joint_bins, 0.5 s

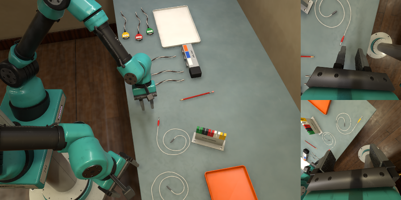R joints -7 10 121 -33 33 -118, 541 -293 284, 35 7 -93, -51 -82 -25, 94. L joints -16 37 110 3 25 111, 591 77 121, 13 -40 -91, -98 -18 -6, 28. Camera 671 -563 1102, -6 56 -83, 100 3 -5

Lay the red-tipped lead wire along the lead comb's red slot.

128 128 128 128 128 128 255 128 169 82 162 153 73 77
